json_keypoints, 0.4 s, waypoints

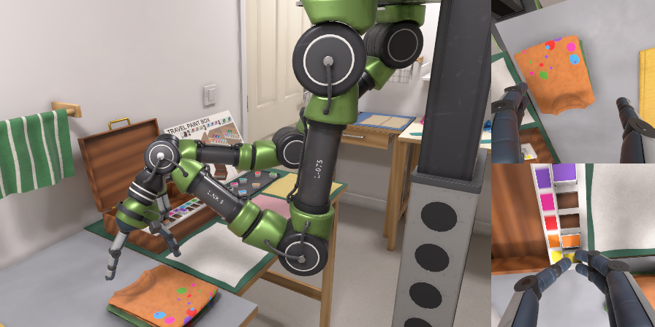R 619 173 101, 1 0 -100, -100 1 -1, 5, tips 0 -11 145, 12 11 147, -12 10 146. L 417 400 157, 0 0 -100, 34 94 0, 126, tips 0 75 145, 12 -74 147, -12 -74 147. Base. Camera -167 873 640, 52 -78 -34, -84 -54 -2
{"right": {"points": [617.9, 173.7, 221.1, 631.0, 173.2, 101.1, 606.1, 173.4, 101.0], "thumb": [0.0, -11.5, 145.2], "index": [11.5, 10.9, 146.6], "middle": [-11.5, 10.3, 146.4]}, "left": {"points": [417.3, 400.9, 277.3, 442.6, 469.0, 157.0, 392.3, 331.9, 157.5], "thumb": [0.0, 75.2, 145.4], "index": [11.5, -74.1, 146.5], "middle": [-11.5, -74.1, 146.5]}, "base": [0.0, 0.0, 0.000]}

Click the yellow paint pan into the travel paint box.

{"right": {"points": [617.6, 173.4, 216.5, 630.5, 172.9, 96.6, 606.1, 173.1, 96.4], "thumb": [0.0, -11.0, 145.5], "middle": [-11.5, 9.9, 146.7]}, "left": {"points": [417.9, 400.7, 277.4, 442.6, 468.8, 157.0, 392.3, 331.6, 157.7]}, "base": [0.3, 0.1, 0.000]}
